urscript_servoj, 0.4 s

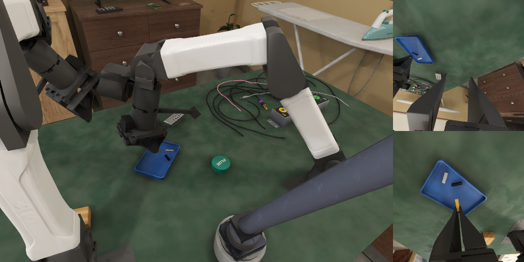R joints 60 40 65 66 84 -38, 290 85 854, -1 20 -98, -99 -15 -2, 5. L joints 4 5 96 64 65 -53, 389 240 937, 21 -43 -88, 87 50 -4, 46. Camera -145 192 1307, 67 -35 -66, -42 -91 5
servoj([1.0508, 0.6972, 1.1322, 1.1435, 1.4607, -0.6601]) # right
rq_move(239) # right
servoj([0.0631, 0.0863, 1.6800, 1.1117, 1.1417, -0.9207]) # left
rq_move(97) # left

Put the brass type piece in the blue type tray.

servoj([1.0509, 0.7094, 1.2105, 1.0553, 1.4607, -0.6587]) # right
rq_move(255) # right
